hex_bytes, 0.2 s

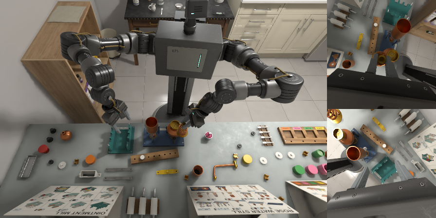R -189 747 394, 23 96 -13, -49 0 -87, 73. L 115 794 420, -49 87 -6, -11 0 99, 21. Base. Camera 1090, 1 84 54, 100 -1 0

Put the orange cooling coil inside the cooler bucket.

800800800800800800567A368ED82C7D8812842FFF800800800
